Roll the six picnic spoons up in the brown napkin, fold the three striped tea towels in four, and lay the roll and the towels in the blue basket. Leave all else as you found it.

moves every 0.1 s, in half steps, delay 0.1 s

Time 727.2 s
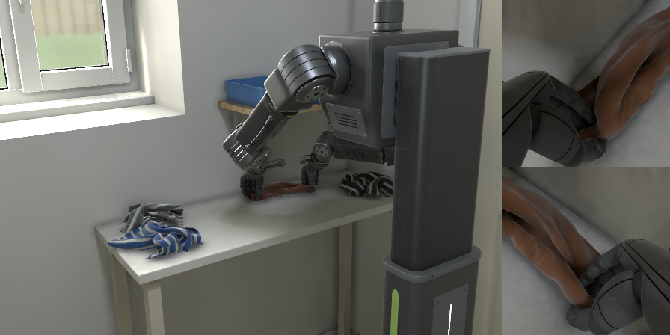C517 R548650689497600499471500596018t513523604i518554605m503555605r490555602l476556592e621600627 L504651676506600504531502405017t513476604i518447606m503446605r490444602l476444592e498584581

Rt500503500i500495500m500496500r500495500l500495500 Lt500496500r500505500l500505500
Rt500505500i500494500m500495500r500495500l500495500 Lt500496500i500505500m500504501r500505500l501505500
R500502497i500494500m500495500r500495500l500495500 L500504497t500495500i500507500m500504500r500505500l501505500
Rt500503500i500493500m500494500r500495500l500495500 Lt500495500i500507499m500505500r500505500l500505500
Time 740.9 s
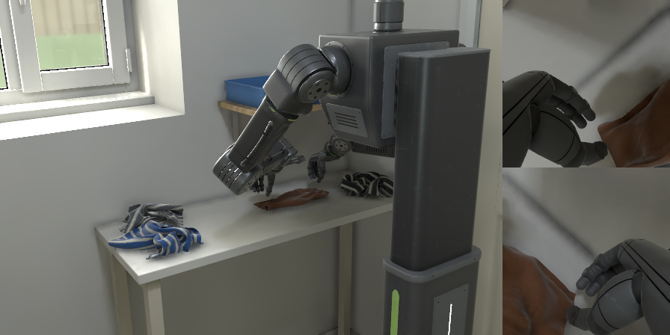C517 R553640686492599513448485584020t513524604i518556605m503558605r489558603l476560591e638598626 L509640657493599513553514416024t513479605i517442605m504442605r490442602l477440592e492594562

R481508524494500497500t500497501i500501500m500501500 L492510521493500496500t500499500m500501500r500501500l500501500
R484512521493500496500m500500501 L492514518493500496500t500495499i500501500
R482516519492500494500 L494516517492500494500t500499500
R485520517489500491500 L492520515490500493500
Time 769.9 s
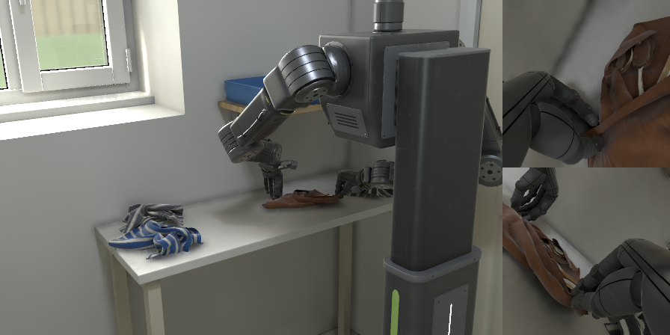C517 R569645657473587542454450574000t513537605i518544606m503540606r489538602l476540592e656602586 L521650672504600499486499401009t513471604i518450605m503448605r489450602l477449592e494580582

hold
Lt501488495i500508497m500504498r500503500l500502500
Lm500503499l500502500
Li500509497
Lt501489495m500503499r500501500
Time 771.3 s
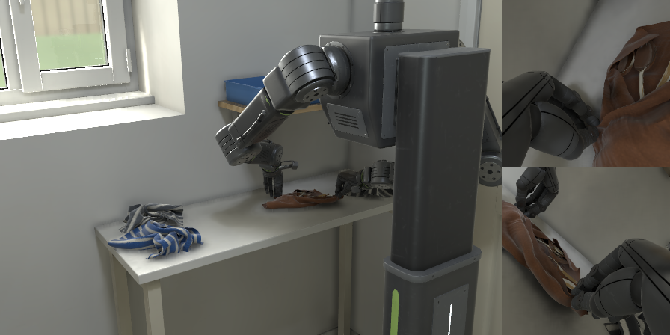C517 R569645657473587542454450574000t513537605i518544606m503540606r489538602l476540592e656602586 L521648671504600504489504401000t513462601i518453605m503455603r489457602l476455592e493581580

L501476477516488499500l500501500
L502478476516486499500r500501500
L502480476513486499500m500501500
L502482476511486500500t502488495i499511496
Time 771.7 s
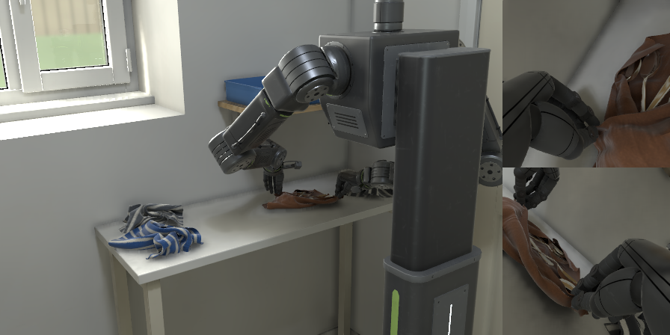C517 R569645657473587542454450574000t513537605i518544606m503540606r489538602l476540592e656602586 L521644668504599513497514401000t513462601i518453605m503456603r489457602l476456592e489584573

L502480476511486500500
L501480475511486500500r500501500
L502482473511486500500i499512495m500502499l500501500
L501482475511486500500
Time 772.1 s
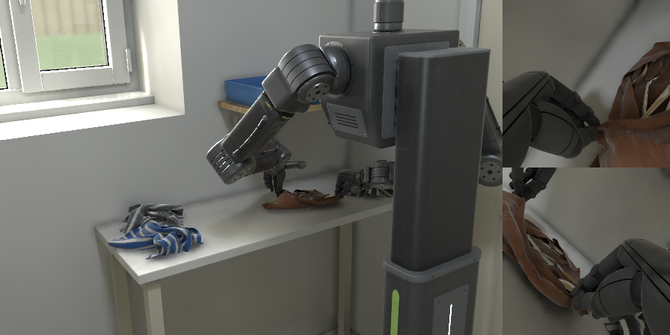C517 R569645657473587542454450574000t513537605i518544606m503540606r489538602l476540592e656602586 L522641664502598520505520402000t513461601i518453605m503456603r489458602l476456592e488588567

L500488483508490500500
hold
L502498496
hold
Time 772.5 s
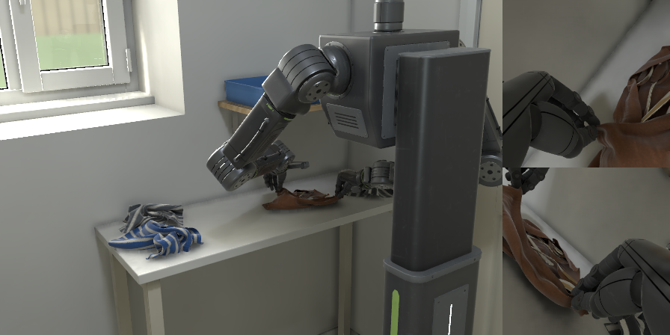C517 R569645657473587542454450574000t513537605i518544606m503540606r489538602l476540592e656602586 L522639661501597525510525404000t512461601i518453605m503458603r489459602l476457592e488591562

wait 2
L499494487503494500500
R502498496 L499488476506490500500
L501486466507486502500
R502498496499500499500 L501486463507486502500
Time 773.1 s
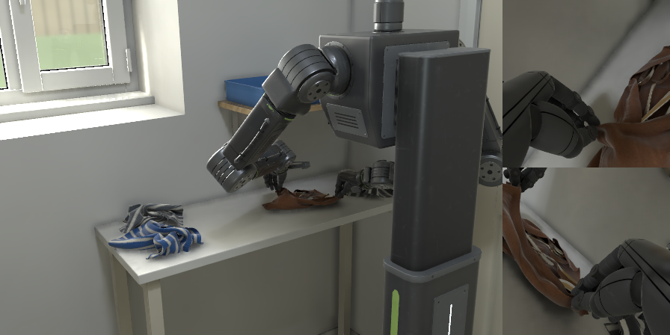C517 R569645657473587542454450574000t513537605i518544606m503540606r489538602l476540592e656602586 L522638660500597526513526404000t512461601i518453605m503458603r489459602l476457592e488592560

L501486463507484502500
R501498499 L501484466507484502500
R503498497 L502486465507484502500
L502488465507486502500
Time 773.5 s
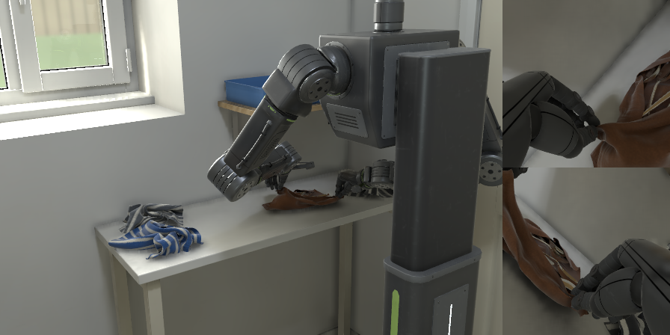C517 R569645657474587542454451574000t513537605i518544606m503540606r489538602l476540592e656602586 L522636654497595530521530407000t512461601i518453605m503458603r489459602l476457592e489595554

R502498496 L504492463507486502500e505512470
R502498496499500499500 L505494465507486502500
R502498496 L507500463507488502500
R502498496499500499500 L508504465506488503500
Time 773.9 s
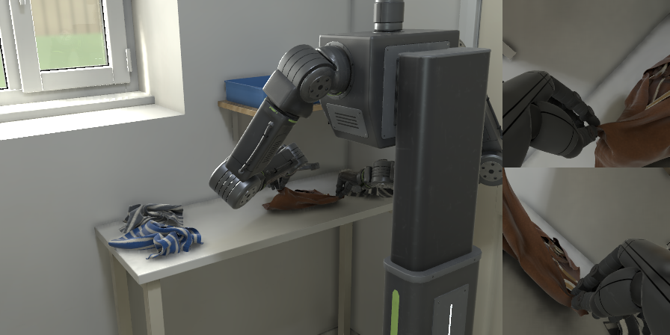C517 R570645656474587541454451574000t513537605i518544606m503540606r489538602l476540592e657601586 L522634648493594533529534410000t512461601i518453605m503458603r489459602l476457592e491598549

R503498494499500499500 L510506463504488502500
L511508465504488502500
R503498494499500499500 L511508465504488502500
R504500496499500499500 L511510465506490503500
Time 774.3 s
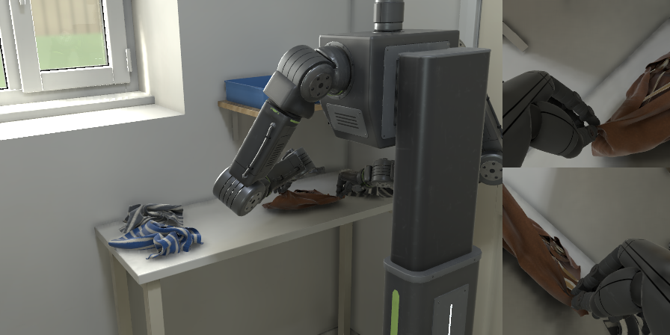C517 R570645656475588540453452574000t513537605i518544606m503540606r489538602l476540592e657601586 L523635642490593536535537414000t512460601i518453605m503458603r489459602l476457592e493600543

R504500496496500498500 L511510465504490502500
R504500496 L512510466504490502500
R503500494 L512512469503490503500
R504500493499500499500 L512516469503490503500e515508483
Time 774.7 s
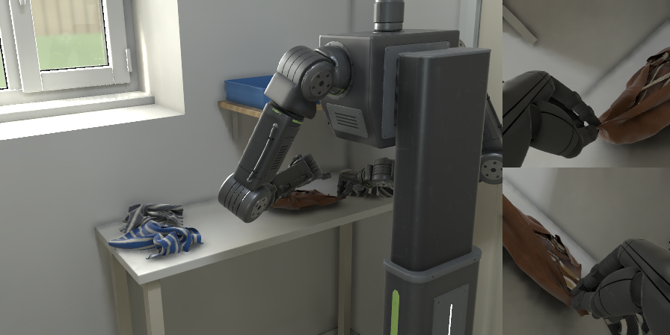C517 R571645655476589539453454575000t513537605i518544606m503540606r489538602l476540592e658601587 L525637637487592537540539417000t512460601i518453605m503458603r489459602l476457592e496603539

R505502490 L512520472503492503500
R506502489497500497500 L512524472501494501500
R506504489 L512524475500494503500
R507504490496500498500 L513524476500494503500
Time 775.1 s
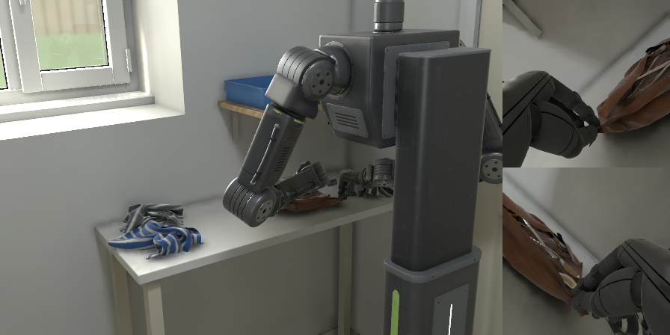C517 R571645654476589538452455576000t513537605i518544606m503540606r489538602l476540592e659600587 L527640632483591538543541420000t512460601i518453605m503457603r489459602l476457592e499604536

R507506490 L513524476
R507508487 L513526476501496501500
R508510485499500499500 L515526475
R509512483 L513524476
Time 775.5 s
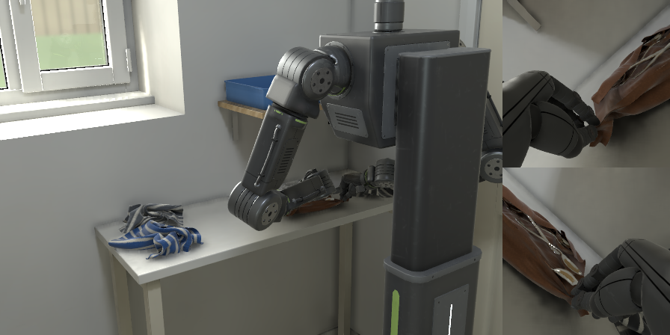C517 R573646653477590536452457577000t513537605i518544606m503540606r489538602l476540592e660600586 L529645628481591537545542421000t512460601i518453605m503457603r489459602l476457592e502605533

R507508487 L509516483
hold
hold
hold
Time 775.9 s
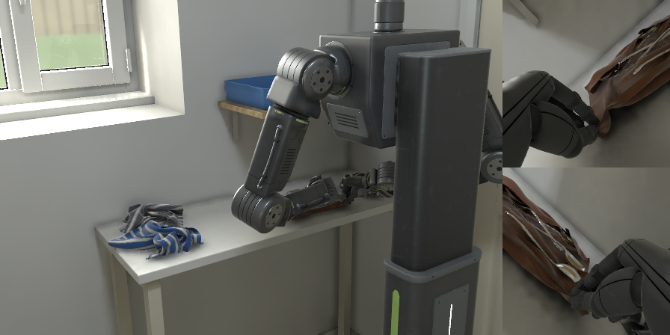C517 R574648651478591536452458577000t513537605i518544606m503540606r489538602l476540592e660599584 L531648625481591538545542421000t512460601i518453605m503457603r489459602l476457592e504606531

hold
hold
R500500497493500496500 L500500497493500496500
R502502496485500490500 L502502496483500491500
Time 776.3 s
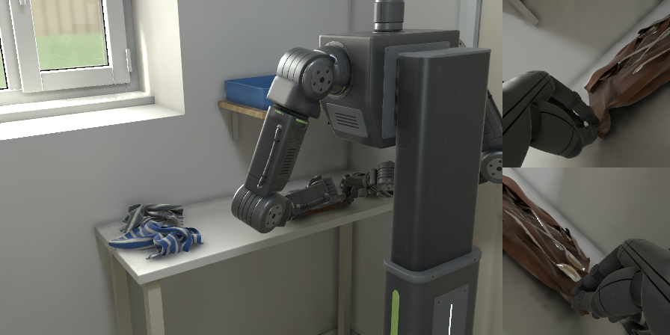C517 R574648651478591536452458577000t513537605i518544606m503540606r489538602l476540592e660599584 L531648625481591537545542421000t512460601i518453605m503457603r489459602l476457592e504606531

R503504497478500485500 L502504496476500487500
R504504496475500485500e512492560 L502504496473500487500e510504502
R504504496475500485500 L502504496475500485500
R503502494476500487500 L500504494476500487500
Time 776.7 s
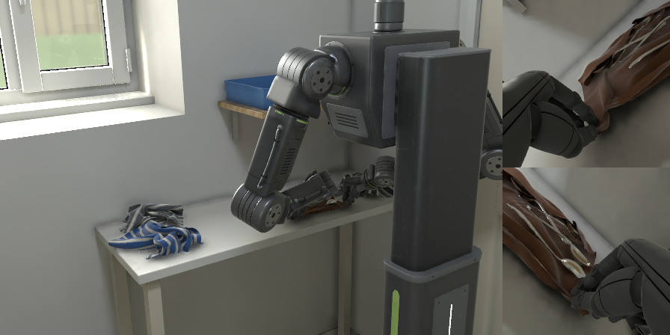C517 R574649650484595526450470581000t513537605i518544606m503540607r489538602l476540592e661599591 L531649625487595527548530417000t512460601i518453605m503457603r489459602l476457592e503606532

R503502494483498488500 L500502494483500491500
R502500496
R500500497497500497500
hold
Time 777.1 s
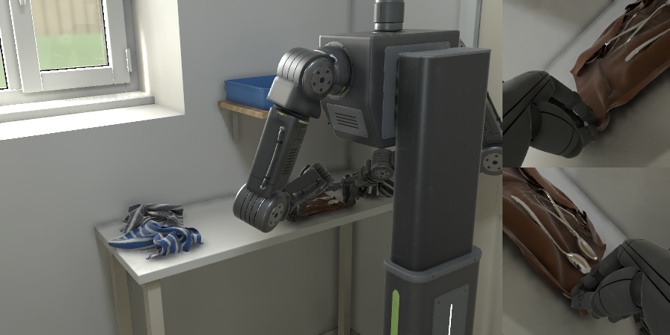C517 R575650649491598515448482583000t513537605i518544606m503540607r489538602l476540592e662598598 L532650624493598516549517415000t512460601i518453605m503457603r489459602l476457592e504606533

hold
Rt505536477i497477488
Rt503526485i498484492m501493494r500504500l499504501 Lt502495498i499508497m500498501r500497500l500497500
Rt501506496i499498498m500506499r500509500l499510501 Lt501506502i499500499m500493502r500493500l500493500
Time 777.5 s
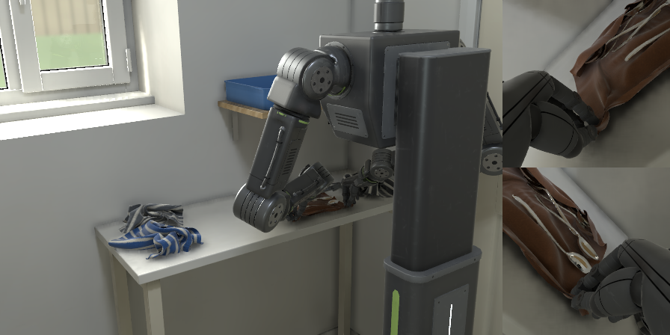C517 R575650649491598515448482583000t513537605i518544606m503541607r489539602l476540592e662598598 L532650624493598516549517415000t512460601i518453605m503457603r489459602l476457592e504606533

Rt500490499i499508499m500509498r500511500l500515500 Lt500514503i499494500m500490502r500491500l500489500
Rt499486500i499509499m500511499r500512501l500514500 Lt500515503i500493500r501493500
Rt499485501i499508499m500511500r500508500l501507499 Lt500512502i500494500m500494501r500493500l500494500
Rt499493501i500504500m500506500 Lt500505501i500498500m500498500l501497500
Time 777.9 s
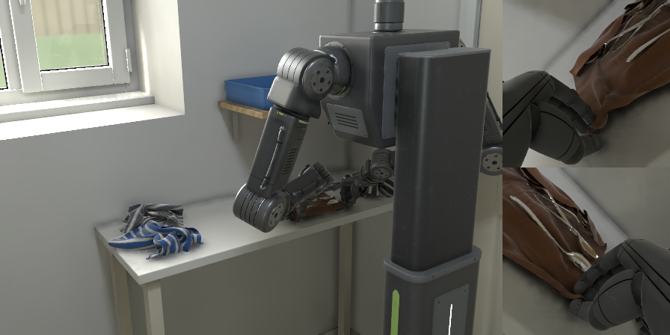C517 R575650649491598515448483584011t513528604i518552605m504551605r489551602l476555592e662598598 L532650624493598516549517415013t512473604i518447605m503448605r490450602l476446592e504606533

Rt500499500i500501500m500502500 Lt500501500
Rm500499500 Lr500499500
Ri500499500
hold
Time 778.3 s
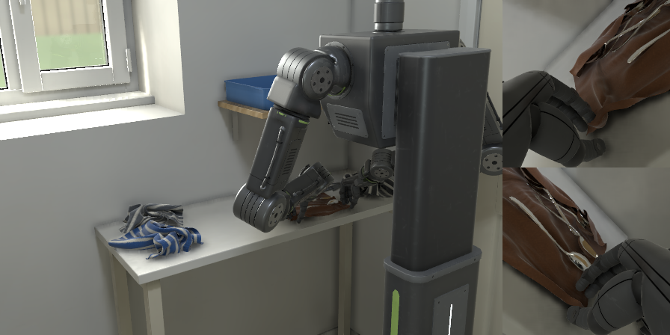C517 R575650649491598515448483583017t512525604i517554605m504554605r489554602l477555591e662598598 L532650624493598516549517415016t512475604i518446605m503446605r489446602l477444592e504606533

hold
R500484497506500503500t500499500i500501500m500501500r500501500l500502500 L497486497504504499500t500501500i500499500m500499500r500499500l500499500
R500472497510500505500t500498500i500503500m500503500r500503500l500503500 L496472496507508496500t500502500i500498500m500497500r500498500l500497500
R496464498511500506500 L490462495509512495500m500498500r500498500
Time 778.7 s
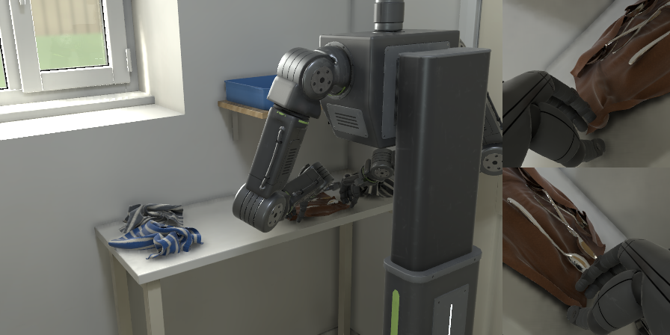C517 R575649649490598516448481583017t513524604i517554605m504554605r489554602l477556591e662598598 L532649624493598517548518414017t512476604i518446605m503446605r489445602l477444592e504606533

R491462505511500506500t500496500i500503500m500503500r500504500l500504500 L483460500509514495500t500503500i500497500m500497500r500497500l500497500
R483464514t500496500i500503500m500503500r500504500l500504500 L471460508504516496500
R477464522i500503500m500503500 L463460516502520496500t500503500i500497500m500497500r500497500l500498500
R469466529t500495500i500505500m500505500r500504500l500505500 L454460521499522496500l500498500
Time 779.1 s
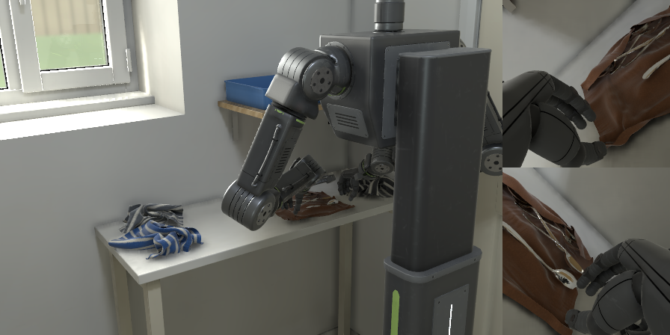C517 R573642651487597522449475582025t512520604i518558605m504558605r489559602l476561591e662598596 L528642624498598521541520411023t512479604i518443605m503443605r489442602l477441592e498604531

R466466534499500501500t500497500i500503500m500503500l500503500 L450460525497524497500t501503500i500497500m500497500r500497500l500497500
R464468537t500494500i500506500m500506500r500506500l500505500 L447458525497524497500
R468468536497500500500 L450460525499522499500
R478478523 L466470516499516499500t500501500
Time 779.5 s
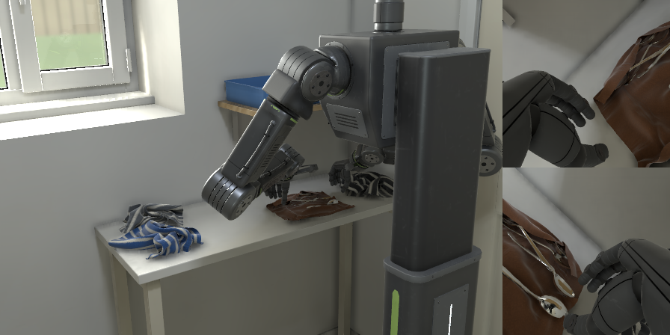C517 R567637657487597521449475582036t512516604i518564605m503564605r489564602l476566592e657600602 L520635629503598520529518406029t513481604i518440605m503440605r489439602l477438592e487598533

R490486510m500501500
hold
hold
hold
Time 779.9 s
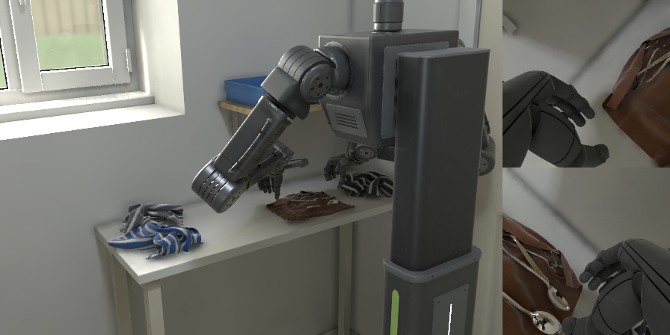C517 R565635659487597520449476582040t512513604i518566605m503566605r489566602l476567592e654601606 L517632630504598519524517404030t513482604i518439605m503439605r489439602l477438592e482594534

hold
R500500500
Rt500499500i500501500
Rt500494502i501507502m500504501r500495499l501500500
Rt500486501i501514501m501512501r501479489l502487498
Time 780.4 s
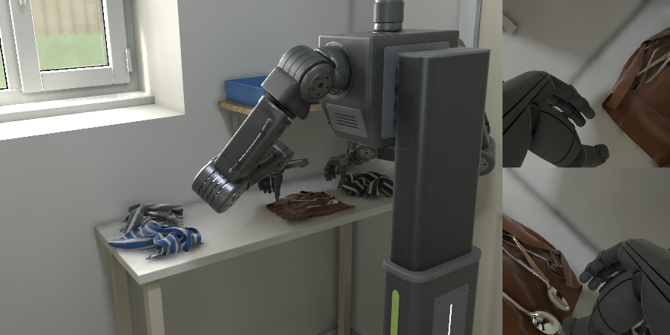C517 R565635659487597520449476582040t512513604i518566605m503566605r489566602l476567592e654601606 L517632630504598519524517404030t513482604i518439605m503439605r489439602l477438592e482594534

Rt500481499i502519499m501519500r502469472l505469485
Rt501483497m502519499r502474461l505467467
Rt501489498i501509498r501489468l506482465
Ri501504499r501498481l501496477
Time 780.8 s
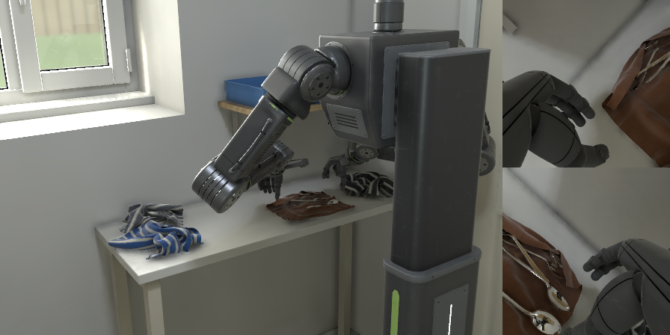C517 R565635659487597520449476582077t512495604i519585605m505584606r491535575l481537576e654601606 L517632630504598519524517404030t513482604i518439605m503439605r489439602l477438592e482594534

Rt500498500m500502500l500500491
Ri500501500r500500497
Rl500500498
hold
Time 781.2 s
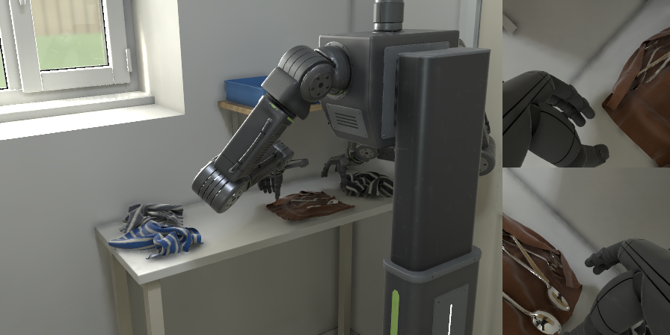C517 R565635659487597520449476582081t513490603i520589604m505590605r492534556l482532553e654601606 L517632630504598519524517404030t513482604i518439605m503439605r489439602l477438592e482594534

hold
R499502501499502499500t500502501i500497501m500497500l500500498
R494504505496504498500t500505501
R494506508494504497500i500496501m500495500e484502515
R493504510494504497500t500504501m500498500e485502517
R494506508494504497500t500515503i500492502m500492501r500500498l501500498
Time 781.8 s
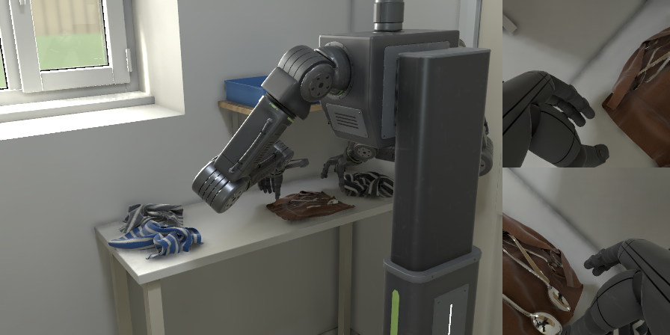C517 R564635660488598519450478584081t513493604i520586605m505586605r491534556l482533550e653601606 L517632630504598519524517404030t513482604i518439605m503439605r489439602l477438592e482594534

R493504510494506497500t500502500i500496500m500496500r501500500l501500500
R494506508494506497500t500500499m500496499r500500501
R493506510494506497500t500500499i500498499m500496500r500500501l500500501
R493504510494504497500t500505499m500495500
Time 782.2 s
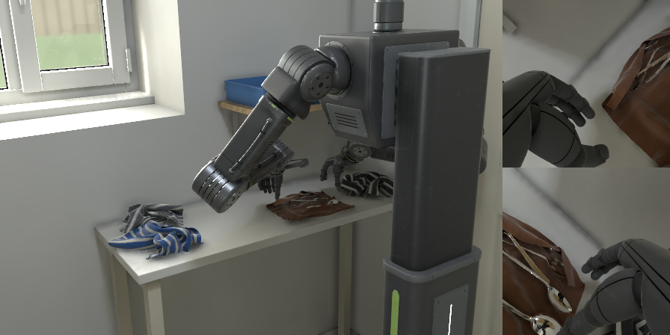C517 R563637662491598516452482586069t513499606i520580606m505581605r492534555l482533550e650602608 L517632630504598519524517404030t513482604i518439605m503439605r489439602l477438592e482594534

R493504510494504497500t500507499i500497500m500495500
R495506510494506497500t500502500i500497500m500495500
R494506508494506497500t500503500i500497500m500495500
R494506508494506497500t500503500i500497500m500495500
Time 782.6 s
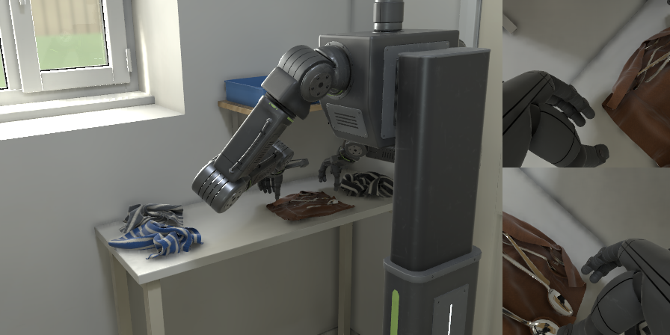C517 R562638664493599512454486588058t513505605i520577606m505575605r492534556l482533550e646603610 L517632630504598519524517404030t513482604i518439605m503439605r489439602l477438592e482594534

R494506508494506497500t500502500i500497500m500495500
R496508507494506497500t500503500i500497500
R497510506494506497500i500497500m500496500
R496512504496506498500i500496500
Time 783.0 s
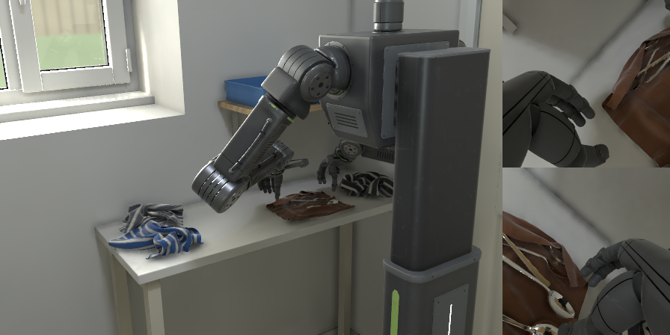C517 R561639665495599509457490590051t513507605i520573606m505569605r492534556l482533550e643604611 L517632630504598519524517404030t513482604i518439605m503439605r489439602l477438592e482594534

R496510504496506498500t500503500m500496500
R497512503496506498500i500496500
R498510504496506498500t500503500i500496500m500496500
R498512504494506497500t500503500i500495500m500498500
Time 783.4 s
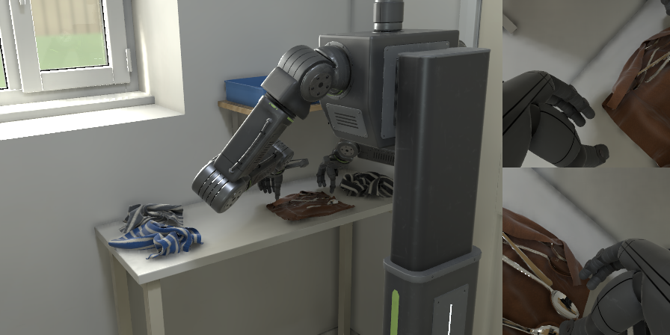C517 R560641666497600506460493592044t513510605i520569606m505565605r492534556l482533550e640604611 L517632630504598519524517404030t513482604i518439605m503439605r489439602l477438592e482594534

R497512506494506497500t500504500i500495500m500497500
R496510504496506498500t500504500i500495500
R496510504496506498500t500505500i500496500
Rt500505499i500497499m500498499
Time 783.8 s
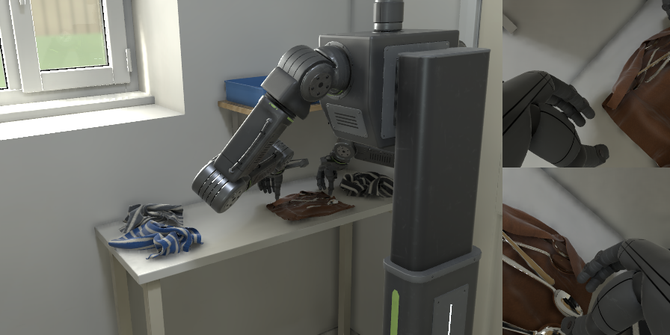C517 R560644667499600503464497593036t513514605i520563606m505561605r492534556l482533550e638605612 L517632630504598519524517404030t513482604i518439605m503439605r489439602l477438592e482594534

Rt501514497i500492498m500493498r500500498l500500498
Rt500501500i501500500m501500500r500500499l500500499
R501500499i500502501m500502501r500501500
Rr500500501l500500501
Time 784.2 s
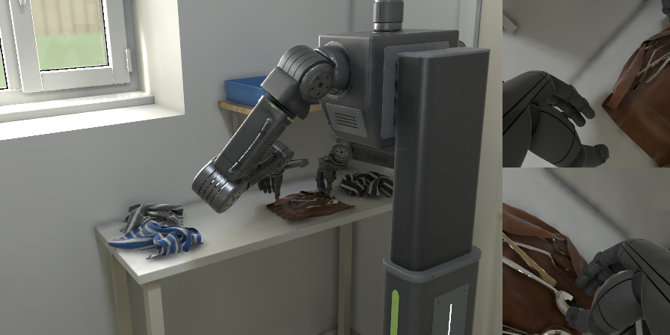C517 R559645668499600502465498594021t513524603i520557604m505557604r492534555l482533549e636605612 L517632630504598519524517404030t513482604i518439605m503439605r489439602l477438592e482594534

Ri500501500
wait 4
R504500499
hold
hold
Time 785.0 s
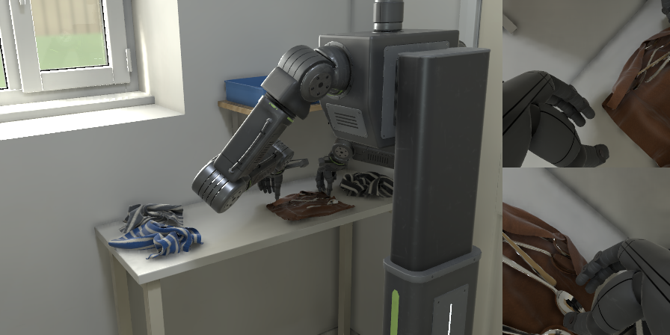C517 R559645668499600502465498594030t513518605i520560605m505561605r492534556l482533550e636605612 L517632630504598519524517404030t513482604i518439605m503439605r489439602l477438592e482594534

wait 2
R500500500
R499506499
R499510499499502499500
R500512497
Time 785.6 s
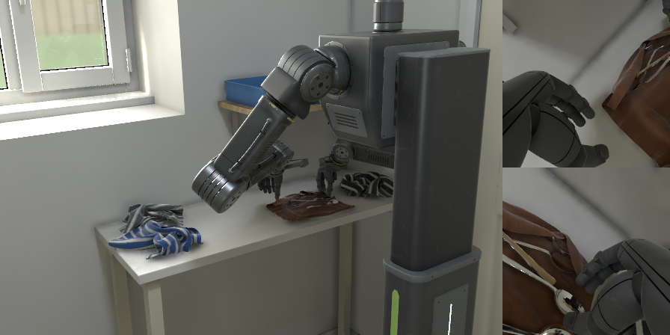C517 R560645668499600502465498594030t513518605i520560605m505561605r492534556l482533550e637605612 L517632630504598519524517404030t513482604i518439605m503439605r489439602l477438592e482594534

R501512499
R500514500497500500500
R499514499
R499510499
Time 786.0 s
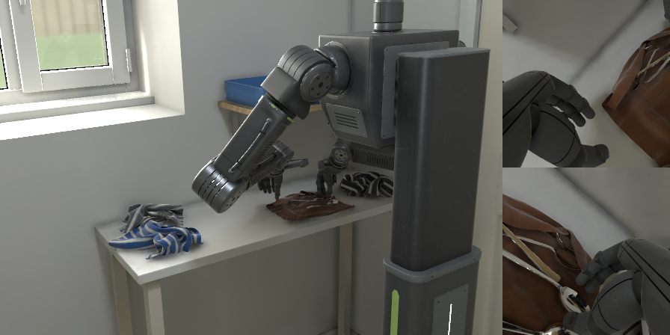C517 R559648668500600501466499594030t513518605i520560605m505561605r492534556l482533550e636606611 L517632630504598519524517404030t513482604i518439605m503439605r489439602l477438592e482594534

hold
hold
hold
hold
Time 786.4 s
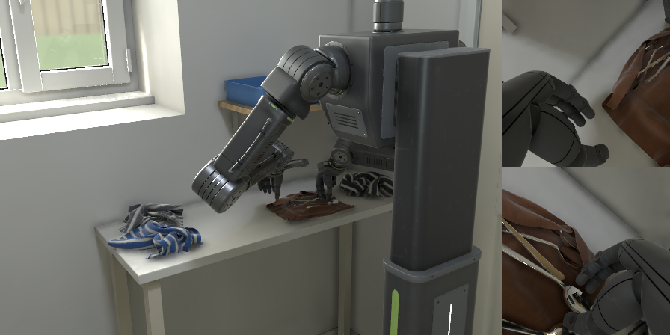C517 R559649668500600500466500594030t513518605i520560605m505561605r492534556l482533550e635606611 L517632630504598519524517404030t513482604i518439605m503439605r489439602l477438592e482594534

hold
hold
R501500499503500500500t500502500i500499500m500499500
R501502499t500506500i500495500m500495500
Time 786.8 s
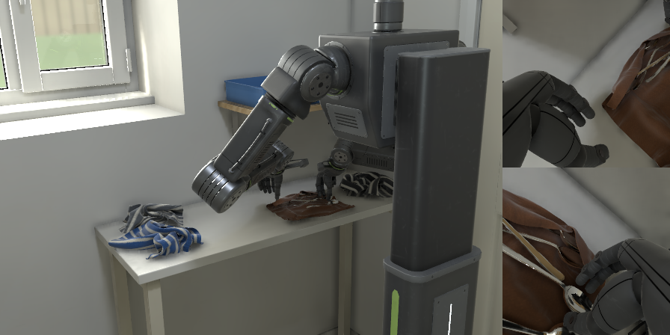C517 R559649668500600500466500594030t513518605i520560605m505561605r492534556l482533550e635606611 L517632630504598519524517404030t513482604i518439605m503439605r489439602l477438592e482594534

R501502499504500502500t500506500
R501502499504500502500t500506500i500495500m500495500
R501502499506500503500t500505500i500495500m500495500
R501504499506500503500t500499500i500495500m500495500
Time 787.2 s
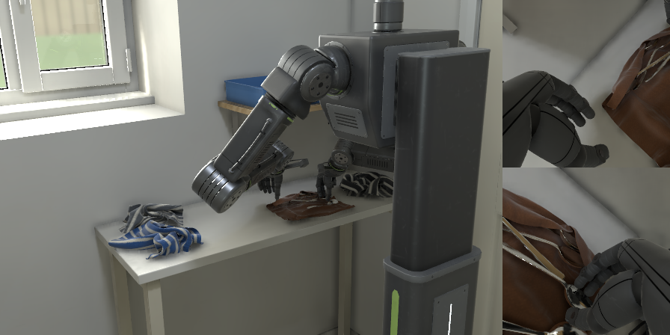C517 R559649668499600502466498594020t513523605i520555605m505556605r492534556l482533550e636606611 L517632630504598519524517404030t513482604i518439605m503439605r489439602l477438592e482594534

R501504499i499500500m500495500
R501504499504500502500i500501500m500495500
Rm500495500
R500500497503500500500m500495500
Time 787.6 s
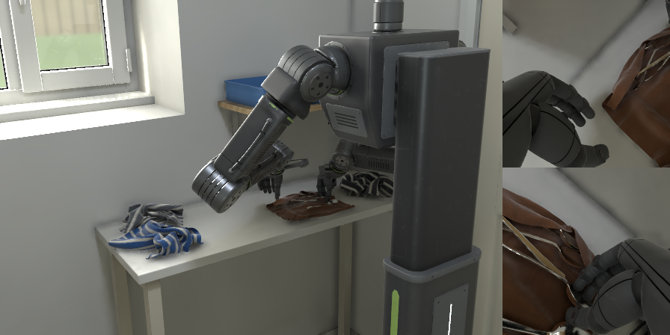C517 R559650668498600505466495594016t513523605i520554606m505550605r492534556l482533550e636606610 L517632630504598519524517404030t513482604i518439605m503439605r489439602l477438592e482594534

R500500497m500495500
Rm500495500
Rt500508498i499496499m500498498
Rt501511498i499495499m500498498r500500498l501501498
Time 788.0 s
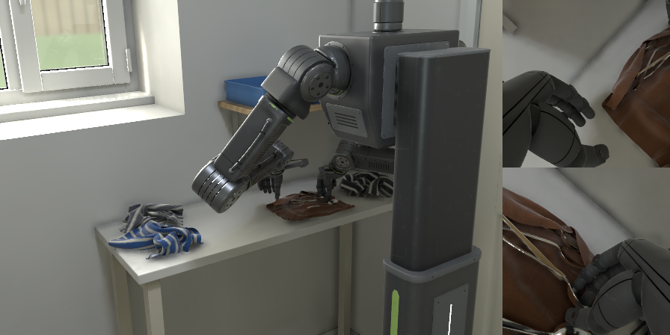C517 R559650668498600506466494594014t513523605i520554606m505544606r492534556l482533550e636606609 L517632630504598519524517404030t513482604i518439605m503439605r489439602l477438592e482594534

Ri499495499l501500498
Rt501508498m500497499r500500497
Ri500497499l500500498
Rt500506498i500497499m500496499r500500498
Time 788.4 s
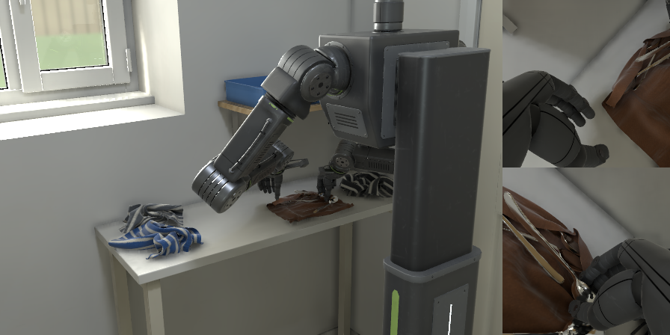C517 R559650668498600506466494594003t514530604i519549605m505544604r492534553l482533548e636606609 L517632630504598519524517404030t513482604i518439605m503439605r489439602l477438592e482594534

Rt500507498r500501498
Rt500508497i500497499m499495498l500501498
Rt500509497i500497499m499494497r500501498
Rt500510496i499496499m499493497
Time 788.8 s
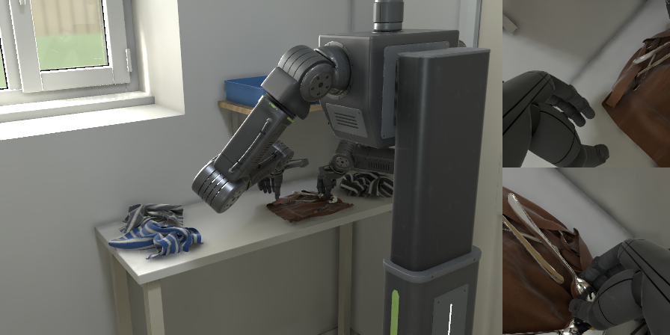C517 R559650668498600506466494594002t514531603i519547604m506544605r492534551l482533546e636606609 L517632630504598519524517404030t513482604i518439605m503439605r489439602l477438592e482594534

Rt500511496r500501498l500501499
Rt500513495i499495498m499492496l500501498
Rt501514495i499495498r500501498
Rm500491496
